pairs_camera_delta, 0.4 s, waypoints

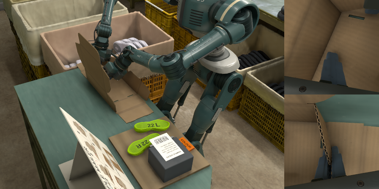R -229 -116 1658, -24 89 39, -75 -42 51, 4. L -190 -51 1574, -68 64 37, 55 10 83, 0. Base. Camera 966, 2 -78 -62

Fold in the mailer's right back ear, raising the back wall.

R: position x=-3 y=+12 z=+14 rotation rx=+0.9 ry=+0.1 rz=+0.5 grip=-4 | L: position x=+51 y=+32 z=-72 rotation rx=+4.8 ry=+3.8 rz=-1.0 grip=+1 | base forward=+0 left=+0 turn_left=+0.0
